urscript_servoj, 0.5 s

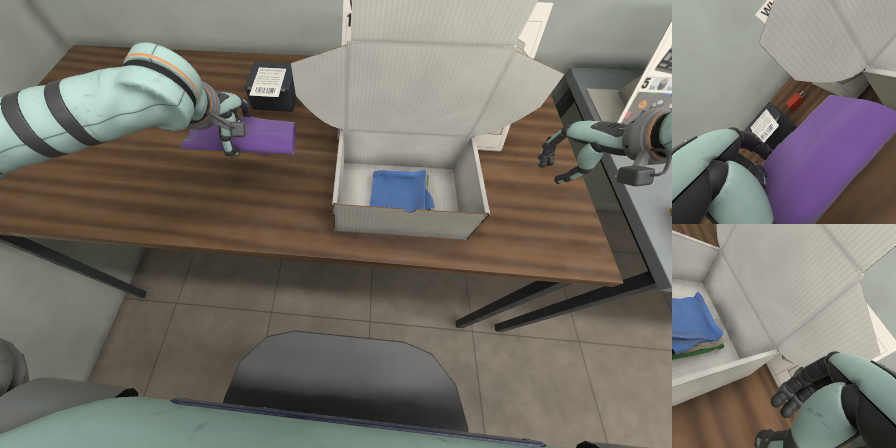R joints 55 96 -55 121 91 -50 40, 466 -317 188, 0 0 -100, 92 38 0, 22, tips 13 22 104, 18 57 105, 4 57 105. L joints 58 70 -49 123 75 -90 92, 498 223 179, 2 1 -100, -100 3 -2, 43, tips 14 -5 97, 12 -84 100, 6 -37 53. Torso joints 241. Base. Head 6 54. Camera 130 7 567, 47 6 -88, 10 -100 -1
servoj([0.9634, 1.6760, -0.9515, 2.1158, 1.5846, -0.8795, 0.6963]) # right
rq_move(185) # right
set_thumb([0.013, 0.022, 0.104]) # right
set_index([0.018, 0.057, 0.105]) # right
set_middle([0.004, 0.057, 0.105]) # right
servoj([1.0183, 1.2230, -0.8608, 2.1492, 1.3170, -1.5765, 1.5979]) # left
rq_move(119) # left
set_thumb([0.014, -0.005, 0.097]) # left
set_index([0.012, -0.084, 0.100]) # left
set_middle([0.006, -0.037, 0.053]) # left
set_torso([0.241])
set_base([0.000, 0.000, 0.0000])
set_head([0.0982, 0.9487])

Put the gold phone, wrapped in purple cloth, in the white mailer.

servoj([0.9630, 1.6768, -0.9514, 2.1166, 1.5842, -0.8787, 0.6965]) # right
servoj([1.1152, 1.1495, -0.9003, 2.1843, 1.3836, -1.7256, 1.7482]) # left
rq_move(167) # left
set_thumb([0.013, -0.014, 0.095]) # left
set_index([0.013, -0.067, 0.100]) # left
